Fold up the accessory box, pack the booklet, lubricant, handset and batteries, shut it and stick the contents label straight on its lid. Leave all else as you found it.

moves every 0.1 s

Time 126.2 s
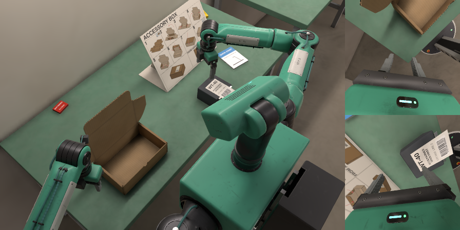C553 R538761510500600499543499410110e628707490 L433743357500600500598500482050e411710270

R532507553501535500500
R533509551501535500500
R534510549501535500500
R536511547501535500500
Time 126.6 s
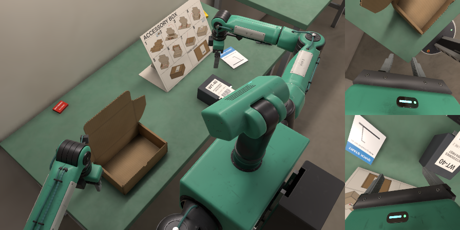C553 R554765536500600500485499401110e633707488 L433743357500600500598500482050e411710270

R538512546501535500500
R540513544500535500500
R541514542500534500500
R541515539501534499500e497500502
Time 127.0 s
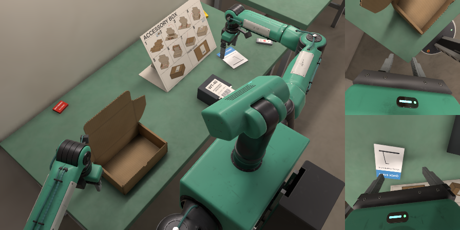C553 R572771555500600499437499422110e635707487 L433743357500600500598500482050e411710270

R539514535501531499500e496500503
R524508522501520500500e495501503 L500500498500501500500
R509503508501508500500
R501499500 L500499498500500500500
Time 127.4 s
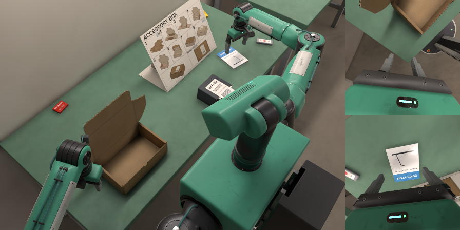C553 R581775563500600500420500441110e634707487 L433743357500600500598500481050e411710270

hold
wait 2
L500500499
hold
L499500498
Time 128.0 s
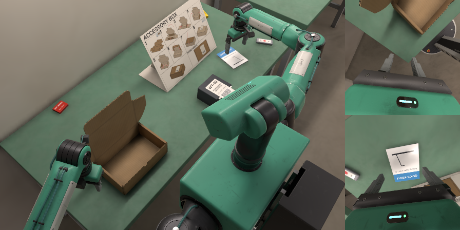C553 R581775563500600500420500440110e634707487 L433743357500600500598500481050e411710270

L499500498
L499500498
hold
hold
R497518499496501505500
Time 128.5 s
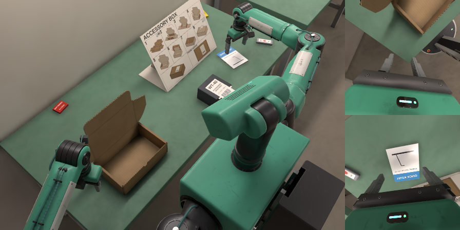C553 R581775563500600500420500440110e634707487 L432743357500600500598500481050e411710269

R494536500494501509500
R495536501496500506500
R498523500
R498511497
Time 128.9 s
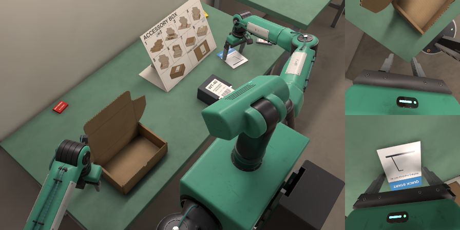C553 R579788564492599494420490441110e630711489 L432743357500600500598500481050e411710269

R498503495502500498500
R498503495504500495500
R498505497505501494500
R499503498503501496500
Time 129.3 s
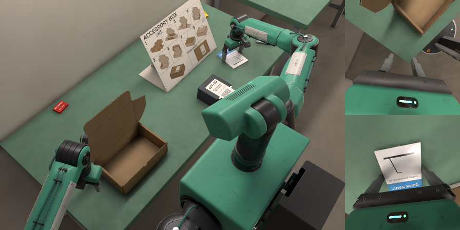C553 R579790563499600499419499441110e630711489 L432743357500600500598500481050e411710269

hold
hold
R500500499500500500481
R500500499
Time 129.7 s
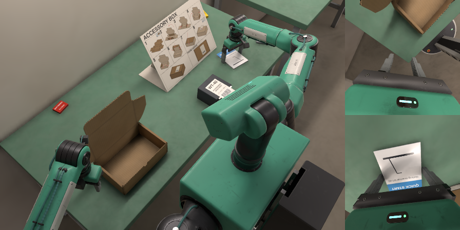C553 R578791563500600500419500441107e630711489 L432743357500600500598500481050e411710269

hold
hold
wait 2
R500477498
R499455497
